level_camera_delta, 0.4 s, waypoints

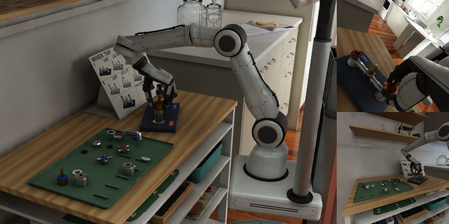R -29 746 1807, 0 100 0, 98 -1 20, 28, tips 21 39 176, 35 90 178, 9 89 178, -15 61 80, -31 60 72. Base. Camera 857, 1 40 92, 100 -1 0

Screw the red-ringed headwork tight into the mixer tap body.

R501499500500439500508t499495500i500504500m500505500r500500499l501499500 B500500500
